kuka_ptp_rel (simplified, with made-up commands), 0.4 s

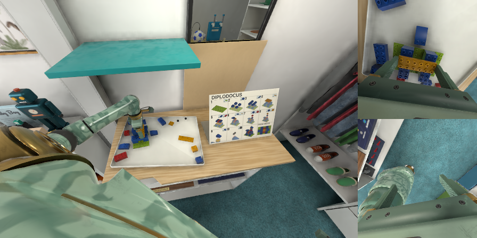R joints -15 -2 19 118 141 124 119, 246 -329 -4, 0 0 -100, 0 -100 0, 110. L joints 8 53 -9 95 87 -107 -3, 378 464 71, 2 -1 -100, -72 -69 -1, 95. Torso joints 409. Base. Head 31 47. Camera 111 41 646, 58 35 -73, 51 -86 0

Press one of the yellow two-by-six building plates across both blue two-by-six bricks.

R: PTP_REL {A1 0.06, A2 0.01, A3 -0.10, A4 -0.02, A5 -0.12, A6 0.07, A7 0.04}
L: PTP_REL {A1 0.08, A2 -0.88, A3 -0.30, A4 -1.31, A5 -1.33, A6 1.09, A7 -1.31}
L: GRIP(84.7)
